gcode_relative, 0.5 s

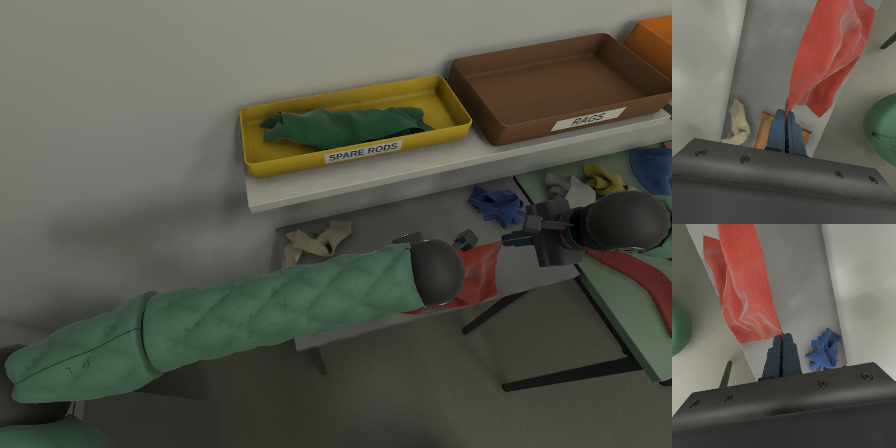R 648 -188 175, 40 20 -89, 91 -6 40, 1. L 640 29 175, 42 -18 -89, -91 -11 -40, 2. Base. Camera 417 211 748, 52 -9 -85, -21 -98 -3

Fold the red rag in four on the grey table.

T1 G91 G1 X38.0 Y-0.1 Z-25.5 A0.4 B-6.4 C-1.3 S0.0
T2 G91 G1 X38.5 Y-0.3 Z-25.8 A0.4 B-6.4 C1.3 S0.0
